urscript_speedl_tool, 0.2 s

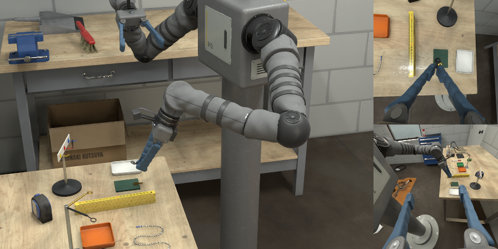R -161 701 2009, 32 42 -85, -93 -4 -37, 124. L -147 939 1610, -46 89 0, -8 -4 100, 4. Camera 1023, -1 45 89, 100 1 0

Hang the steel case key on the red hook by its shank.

speedl(in_tool([0.000, 0.000, 0.000, 0.00, 0.00, 0.00]), a=5) # right
rq_move(0) # right
speedl(in_tool([0.195, 0.006, 0.035, -0.12, 0.77, 0.18]), a=5) # left
rq_move(255) # left
